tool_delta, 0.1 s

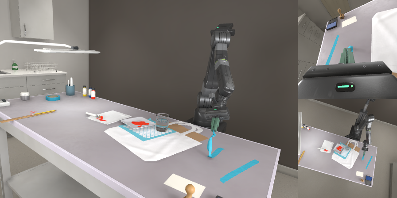R 333 337 893, -33 54 -77, -78 31 55, 1. Camera 450, 2 23 97, 100 -7 0

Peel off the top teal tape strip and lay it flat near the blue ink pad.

R500499500497499518499
